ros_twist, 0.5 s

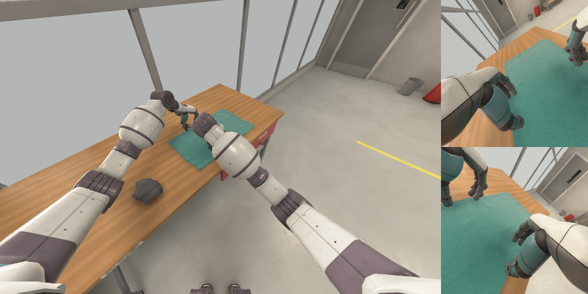R 705 26 906, -1 0 -100, 89 -46 -1, 60, tips 21 18 153, 30 98 155, 6 98 154. L 858 181 908, 0 -1 -100, -78 63 -1, 60, tips 21 -18 153, 30 -98 155, 6 -98 154. Base. Head 0 49. Camera 158 0 1500, 66 0 -75, 0 -100 0

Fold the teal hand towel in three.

right_twist: {linear: {x: 0.000, y: 0.002, z: -0.027}, angular: {x: 0.00, y: 0.00, z: 0.00}}
right_gripper: {position: 0.059}
right_thumb: {thumb_x: 0.000, thumb_y: 0.000, thumb_z: 0.000}
right_index: {index_x: 0.000, index_y: 0.000, index_z: 0.000}
right_middle: {middle_x: 0.000, middle_y: 0.000, middle_z: 0.000}
left_twist: {linear: {x: 0.001, y: -0.001, z: -0.026}, angular: {x: 0.00, y: 0.00, z: 0.00}}
left_gripper: {position: 0.060}
left_thumb: {thumb_x: 0.000, thumb_y: 0.000, thumb_z: 0.000}
left_index: {index_x: 0.000, index_y: 0.000, index_z: 0.000}
left_middle: {middle_x: 0.000, middle_y: 0.000, middle_z: 0.000}
cmd_vel: {linear: {x: 0.000, y: 0.000}, angular: {z: 0.000}}
head: {pan: 0.00, tilt: 0.00}
